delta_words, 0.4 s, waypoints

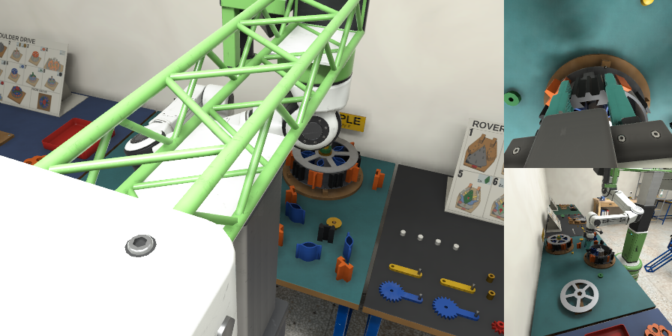R -76 841 1170, 6 99 13, 92 -1 -38, 45. Base. Camera 984, 0 60 80, 100 0 0

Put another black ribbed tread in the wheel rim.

R left 4 down 8 tipaway 0 close 12 B500500500
